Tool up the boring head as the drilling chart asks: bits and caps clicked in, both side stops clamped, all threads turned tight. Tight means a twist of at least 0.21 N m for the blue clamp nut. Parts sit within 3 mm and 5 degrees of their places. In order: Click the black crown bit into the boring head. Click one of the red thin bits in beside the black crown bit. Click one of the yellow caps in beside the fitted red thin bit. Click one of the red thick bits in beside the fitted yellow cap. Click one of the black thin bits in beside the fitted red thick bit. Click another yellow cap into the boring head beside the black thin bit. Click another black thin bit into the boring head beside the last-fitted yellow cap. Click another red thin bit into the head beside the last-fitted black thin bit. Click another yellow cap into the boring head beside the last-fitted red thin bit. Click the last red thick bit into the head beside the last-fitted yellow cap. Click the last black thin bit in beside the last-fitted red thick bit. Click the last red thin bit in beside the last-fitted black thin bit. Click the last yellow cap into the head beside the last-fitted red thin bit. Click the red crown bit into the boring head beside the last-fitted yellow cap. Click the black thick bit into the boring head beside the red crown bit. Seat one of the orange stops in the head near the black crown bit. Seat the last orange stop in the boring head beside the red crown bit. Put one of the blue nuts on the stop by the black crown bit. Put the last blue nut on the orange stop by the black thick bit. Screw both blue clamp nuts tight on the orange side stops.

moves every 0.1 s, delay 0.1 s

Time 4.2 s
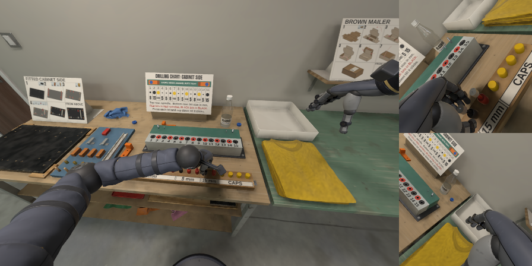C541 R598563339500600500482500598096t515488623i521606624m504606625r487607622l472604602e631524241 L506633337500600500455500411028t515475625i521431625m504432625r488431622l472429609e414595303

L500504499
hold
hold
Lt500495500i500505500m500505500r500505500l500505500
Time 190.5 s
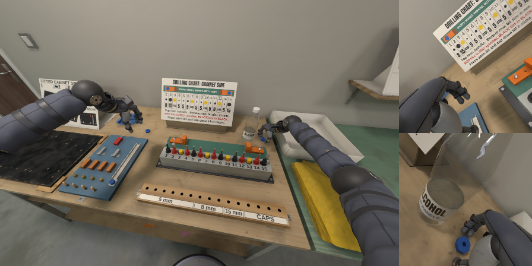C541 R596644399500600500482500598044t515517624i523576625m506577625r490540566l479539559e603588296 L428594367501600500483500401048t515485624i524421626m506422626r490460566l478461560e374560281

Rt500505500i500495500m500495500
Rt500505500i500495500m500495500
Rt500505500i500495500m500495500
Rt500505500i500495500m500495500
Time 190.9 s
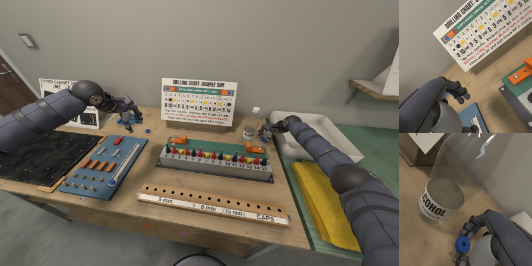C541 R596644399500600500482500598032t515523625i523569625m506570625r490540566l479539559e603588296 L428594367501600500483500401048t515485624i524421626m506422626r490460566l478461560e374560281

Rt500506500i500495500m500495500
Rt500503500i500498500m500495500
Rt500504498m500498499
Rt500511497i499496499m500496498r500501498l500500499
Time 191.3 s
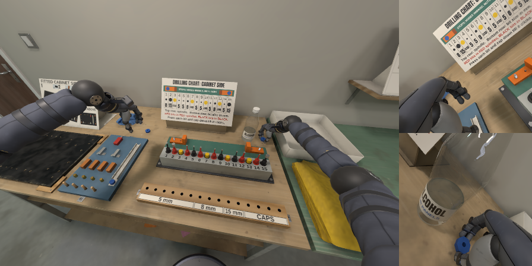C541 R596644399500600500482500598026t515525625i524567626m506566626r490540566l479539559e603587297 L428594367501600500483500401048t515485624i524421626m506422626r490460566l478461560e374560281

Rt501518495i499492498m500494497r500500497l501500497
R500497499t501518495i499491497m500492497r500500497
R501484494500499500500t502518495m500491497r500500497l501501497
R502470486500497500500i499491497r500500497l501500497
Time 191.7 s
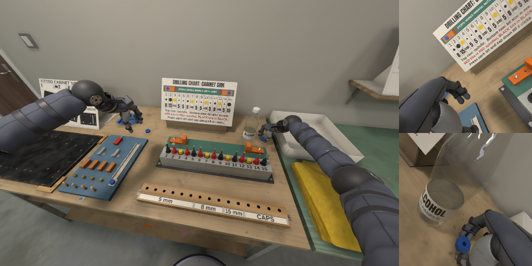C541 R596643398500600500482500598024t515527624i524566625m506566625r490540563l479539557e603587296 L428594367501600500483500401048t515485624i524421626m506422626r490460566l478461560e374560281

R504464469500493500500r500500497l500500498
R505465453500489500500r500500497l500500498e543487460
R504465445500486500500e543482455
R500464444499485501500r500501497l500501498
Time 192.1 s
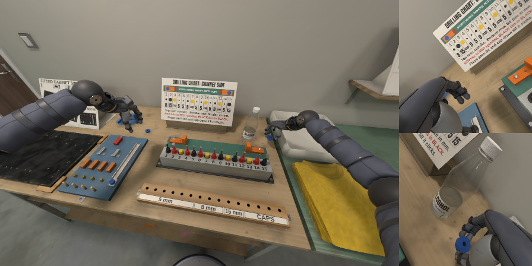C541 R597629384501600501471500596023t515527624i524566625m506566625r491540559l479539554e616583285 L428594367501600500483500401048t515485624i524421626m506422626r490460566l478461560e374560281

R490462449499484501500 L500500500
R479461454499483501500
R466461462499484501500r499501499l500501499
R457462469499484501500
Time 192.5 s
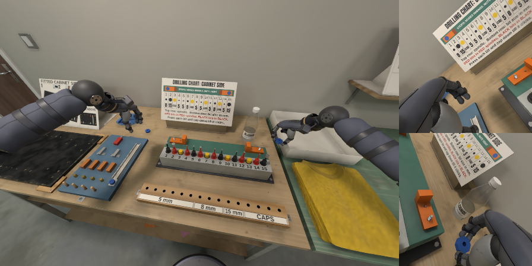C541 R592613363500600501450500586023t515527624i524566625m506566625r491541557l479540552e629575269 L428594367501600500483500401048t515485624i524421626m506422626r490460566l478461560e374560281

R451464476499485501500
R450466481499486500500r500501499l500501499
R457472486499488500500
R468479489500491501500
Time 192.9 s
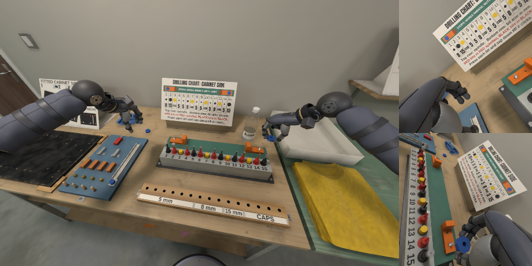C541 R572598353501600500433500574023t515527624i524566625m506566625r490542556l478542551e629573271 L428594367501600500483500401048t515485624i524421626m506422626r490460566l478461560e374560281

R483489494
R494496498
R500499500499500500500
R500500500
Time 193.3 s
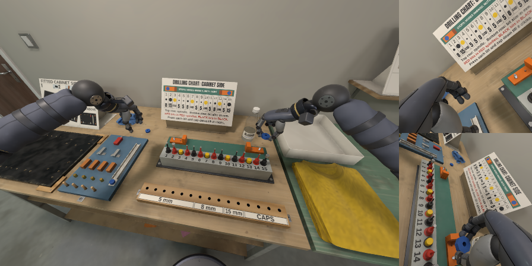C541 R565594351500600501429500570023t515527624i524566625m506566625r490542556l478542551e627572274 L428594367501600500483500401048t515485624i524421626m506422626r490460566l478461560e374560281

hold
hold
hold
B500500495
B500500481
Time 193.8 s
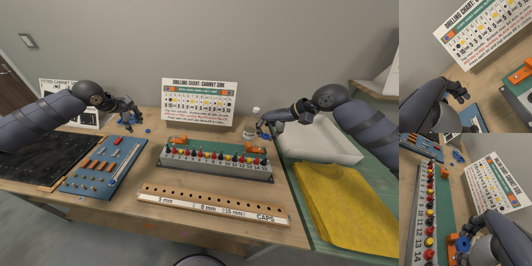C541 R565594351500600500429500570023t515527624i524566625m506566625r490542556l478542551e627572275 L428594367501600500483500401048t515485624i524421626m506422626r490460566l478461560e374560281

R501500500 L501500500 B500500462
R503500499 L503500500 B500500450
L504499500 B500500450
Rt503518495i498491498r500501500 B500500461
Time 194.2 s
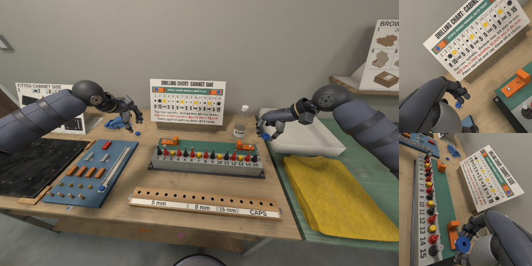C541 R566594351500600500429500570023t515527624i524566625m506566625r490542556l478542551e627572274 L428594367501600500483500401048t515485624i524421626m506422626r490460566l478461560e375560281

B500500480
R497499500 L496501500
R496499501 L496501499
L498500499
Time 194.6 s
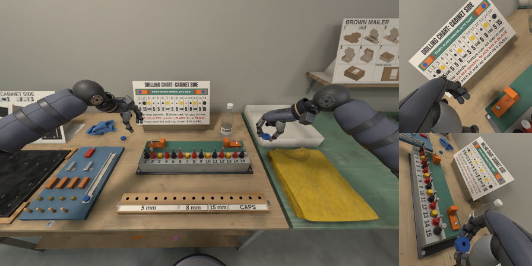C541 R566594351500600500429500570024t516527624i524566625m506566625r490543556l478542551e627572274 L428594367500600500483500401048t515485624i524421626m506422626r490460566l478461560e374560281

R501500500
hold
hold
hold
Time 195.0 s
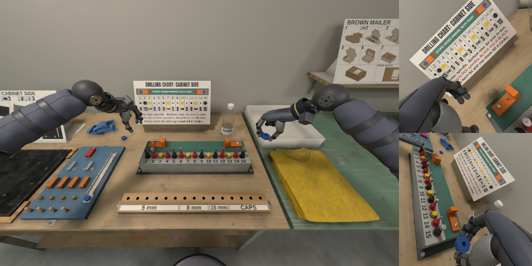C541 R565594351500600500429500570024t517527624i524566625m506566625r490543556l478542551e627572275 L428594367500600500483500401048t515485624i524421626m506422626r490460566l478461560e374560281

L489508508500496500500
L477517516500492500500
L467525524500488500500
L461528528500485500500
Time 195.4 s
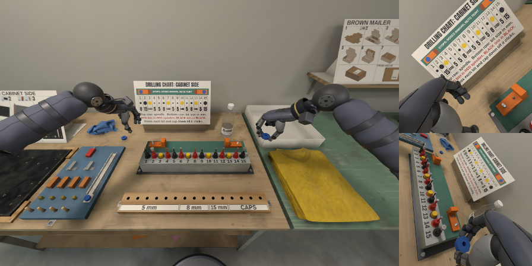C541 R565594351500600500429500570024t517527624i524566625m506566625r490543556l478542551e627572275 L423597370501600500489500401048t515485624i524421626m506422626r490460566l478461560e374561281

Rt500517495 L458530530500484500500
L458531530501484501500
L458531531501484501500
L458531531500484501500e515507516
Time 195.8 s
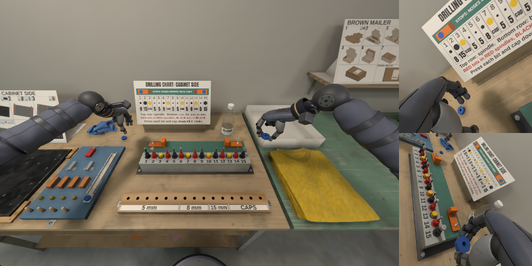C541 R566594351500600500429500570024t516527624i524566625m506566625r490543556l478542551e627572275 L406610383501600500511500401048t515485624i524421626m506422626r490460566l478461560e377566284

L458531530500484501500
L461529529501485501500
L468524524501488500500
L476517518501491500500
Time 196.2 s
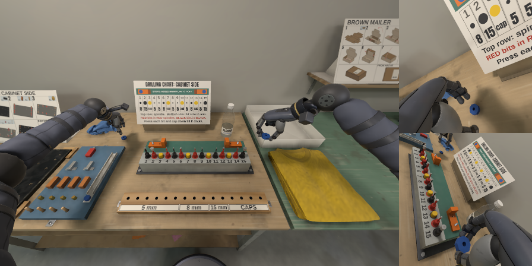C541 R566594351500600500429500570024t516527624i524566625m506566625r490543556l478542551e627572275 L388623395500600499534499406048t515485624i524421626m506422626r490460566l478461560e385569293

L487508510501495501500
L496502503501498501500
hold
hold
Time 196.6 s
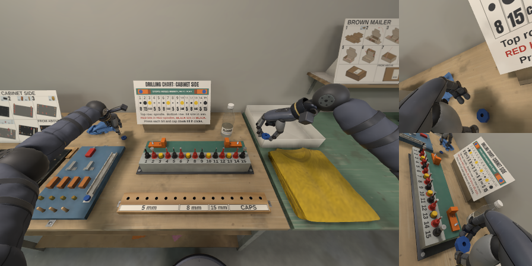C541 R566594351500600500429500570024t516527624i524566625m506566625r490543556l478542551e627572275 L382627400501600500541499409048t515485624i524421626m506422626r490460566l478461560e391571297

L501510502500486500500
L501520503500473500500
L502527503500473501500
L501529502500480501500
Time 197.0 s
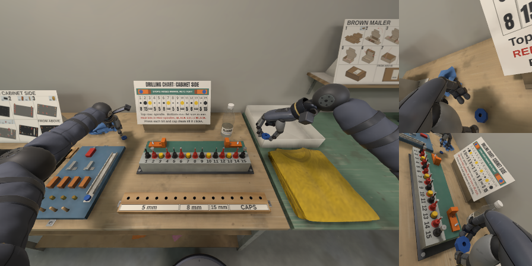C541 R566593351500600500429500570024t516527624i524566625m506566625r490543556l478542551e627572275 L382631401501600500558499419048t515485624i524421626m506422626r490460566l478461560e395573300

L500528500500489500500
L500524500
L500514500
L500504500
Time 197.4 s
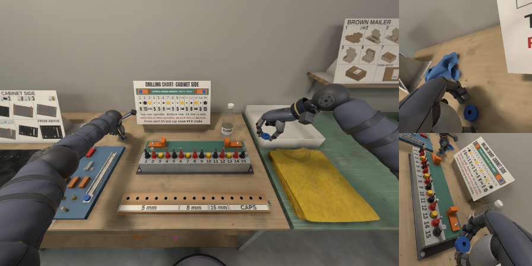C541 R566594351500600500429500570024t516527624i524566625m506566625r490543556l478542551e627572275 L382643401501600500573499431048t515485624i524421626m506422626r490460566l478461560e404578305

L500500500
hold
hold
Lt500496500i499505500m500505500
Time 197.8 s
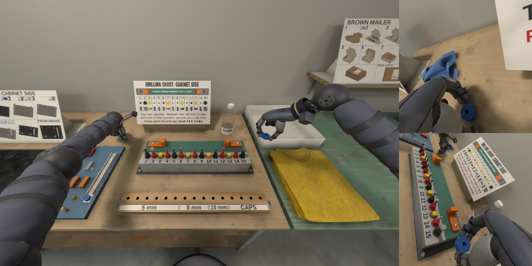C541 R566594351500600500429500570024t516527624i524566625m506566625r490543556l478542551e627572275 L382644401500600500572500431048t515485624i524421626m506422626r490460566l478461560e404578305

Lt500495500i499506500m500506500
Lt500495500i500506500
Lt500495500i500506500m500506500
Lt500496500i500506500m500506500
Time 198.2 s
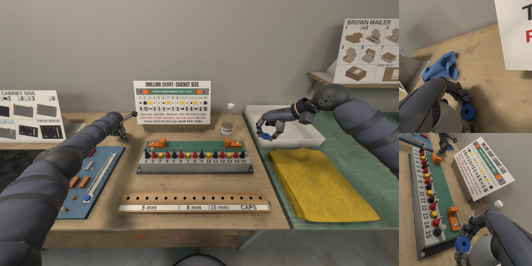C541 R566594351500600500429500570024t516527624i524566625m506566625r490543556l478542551e627572275 L382644401500600500572500431037t515481624i524428626m506428626r490460566l478461560e404578305

Lt500496500i500507500m500506500
Lt500496500i500507500m500506500
Lt500495500i500507500m500506500
Lt500500499i500502500m500506500
